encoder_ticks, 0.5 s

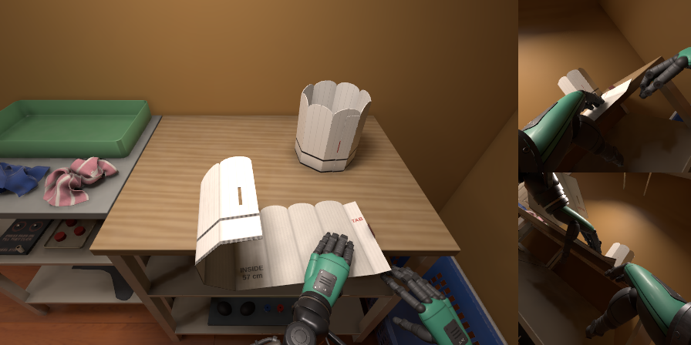R joints -24 12 21 88 131 -57 -121, 366 -299 724, 71 39 -59, 52 29 81, 96, tips 15 -12 123, 21 105 125, 4 106 126, -13 107 122, -28 105 102. L joints 24 10 -74 90 119 42 -94, 419 -179 772, 59 -34 -73, -63 37 -68, 96, tips 15 12 123, 21 -104 125, 4 -106 125, -13 -107 121, -28 -104 102. Torso joints 258. Base. Head 0 36. Camera 135 0 1318, 74 0 -67, 0 -100 0
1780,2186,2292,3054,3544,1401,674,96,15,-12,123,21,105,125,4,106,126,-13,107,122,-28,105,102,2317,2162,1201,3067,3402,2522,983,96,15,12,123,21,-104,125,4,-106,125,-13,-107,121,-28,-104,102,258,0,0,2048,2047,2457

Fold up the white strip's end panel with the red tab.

1783,2188,2291,3051,3544,1402,676,96,15,-12,123,21,105,124,4,106,126,-13,107,122,-28,105,102,2330,2147,1206,3037,3427,2511,971,86,15,13,123,21,-91,128,5,-103,126,-12,-106,121,-28,-104,102,258,0,0,2048,2047,2457
